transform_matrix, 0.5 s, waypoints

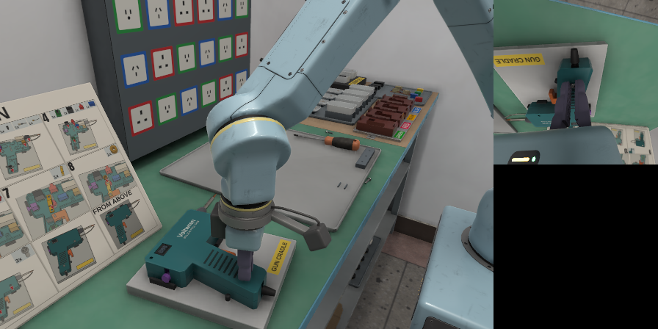R 395 368 64, 0 0 -100, -38 92 0, 7. Base. Camera 200 674 414, 48 -75 -46, -84 -55 1
matrix: -0.924 -0.382 -0.002 0.395 -0.382 0.924 0.002 0.368 0.002 0.003 -1.000 0.064; gripper: 0.007
base: 0.000 0.000 0.000

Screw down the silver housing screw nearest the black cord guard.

matrix: -0.746 0.666 0.001 0.400 0.666 0.746 -0.003 0.367 -0.003 -0.002 -1.000 0.064; gripper: 0.000
